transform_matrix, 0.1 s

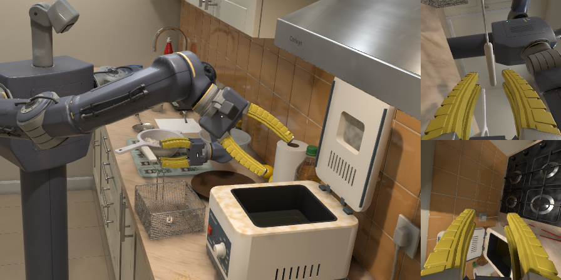R 927 -62 493, 69 47 -55, -27 -54 -79, 61. L 186 362 132, -53 -85 0, -1 1 100, 47. Camera 1429 -858 873, -60 72 -36, 74 66 8
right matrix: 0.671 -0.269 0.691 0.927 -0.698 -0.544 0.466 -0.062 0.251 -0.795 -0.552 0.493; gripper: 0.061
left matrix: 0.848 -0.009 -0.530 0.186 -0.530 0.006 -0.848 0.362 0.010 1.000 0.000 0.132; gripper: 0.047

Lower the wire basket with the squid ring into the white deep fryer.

right gripper: 0.060
left matrix: 0.854 -0.010 -0.520 0.184 -0.520 0.004 -0.854 0.358 0.010 1.000 -0.002 0.132; gripper: 0.046
